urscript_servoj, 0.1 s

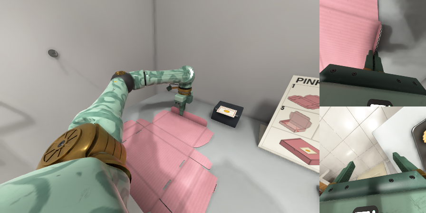R joints 126 61 -92 88 143 -128 73, 572 -400 94, 0 0 -100, 0 100 0, 110. L joints -47 106 69 90 133 -111 -15, 537 486 29, 1 0 -100, 92 40 0, 3. Torso joints 136. Base. Head 65 31. Camera 206 82 369, 37 78 -51, 90 -43 0
servoj([2.1921, 1.0725, -1.6071, 1.5345, 2.4944, -2.2332, 1.2706]) # right
rq_move(0) # right
servoj([-0.8175, 1.8587, 1.1988, 1.5642, 2.3135, -1.9339, -0.2671]) # left
rq_move(249) # left
set_torso([0.136])
set_base([0.000, 0.000, 0.0000])
set_head([1.1284, 0.5352])

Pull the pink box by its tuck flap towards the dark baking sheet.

servoj([2.1913, 1.0726, -1.6067, 1.5335, 2.4943, -2.2325, 1.2693]) # right
servoj([-0.8297, 1.9568, 1.1846, 1.5412, 2.3233, -1.8872, -0.2423]) # left
rq_move(246) # left
set_base([0.000, 0.000, 0.0001])
